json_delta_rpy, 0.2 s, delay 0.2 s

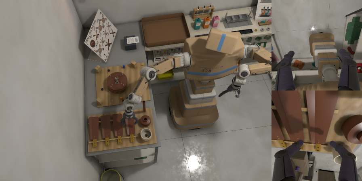R 397 -718 96, 27 -9 -96, -1 100 -9, 76, tips 0 -47 146, 0 46 147. L 282 92 152, 0 0 -100, 0 -100 0, 126, tips 0 75 146, 0 -74 147. Base. Camera 967 -623 1754, -46 -1 -89, 11 99 -7

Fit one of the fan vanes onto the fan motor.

{"right": {"position": {"x": -0.5, "y": 0.2, "z": -18.7}, "rotation": {"roll": 0.1, "pitch": 0.1, "yaw": -0.4}}}
